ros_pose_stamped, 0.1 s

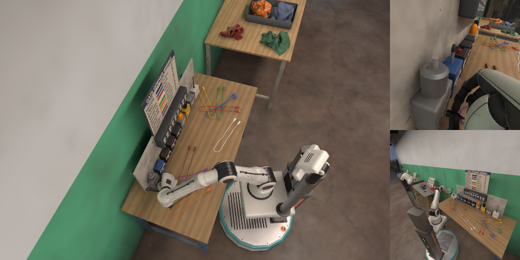R 727 -76 42, 39 -16 -91, -38 -93 0, 0, tips 25 52 155, 29 80 157, 9 64 90, -15 62 80, -32 59 72. Base. Camera 426 547 1819, 2 -50 -87, -100 5 -5
pose: {position: {x: 0.7273, y: -0.0765, z: 0.0425}, orientation: {x: 0.958, y: -0.187, z: 0.213, w: 0.040}}
gripper: {position: 0.0000}
thumb: {thumb_x: 0.0253, thumb_y: 0.0521, thumb_z: 0.1545}
index: {index_x: 0.0288, index_y: 0.0797, index_z: 0.1573}
middle: {middle_x: 0.0093, middle_y: 0.0640, middle_z: 0.0896}
ring: {ring_x: -0.0148, ring_y: 0.0616, ring_z: 0.0796}
little: {little_x: -0.0316, little_y: 0.0592, little_z: 0.0724}
base: {forward: 0.0000, left: 0.0000, turn_left: 0.000}

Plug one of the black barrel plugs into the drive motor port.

pose: {position: {x: 0.7361, y: -0.0791, z: 0.0444}, orientation: {x: 0.958, y: -0.185, z: 0.214, w: 0.040}}
thumb: {thumb_x: 0.0281, thumb_y: 0.0679, thumb_z: 0.1463}
index: {index_x: 0.0295, index_y: 0.0638, index_z: 0.1480}
middle: {middle_x: 0.0093, middle_y: 0.0640, middle_z: 0.0891}
ring: {ring_x: -0.0143, ring_y: 0.0620, ring_z: 0.0789}
little: {little_x: -0.0308, little_y: 0.0591, little_z: 0.0728}
base: {forward: 0.0001, left: 0.0000, turn_left: 0.000}
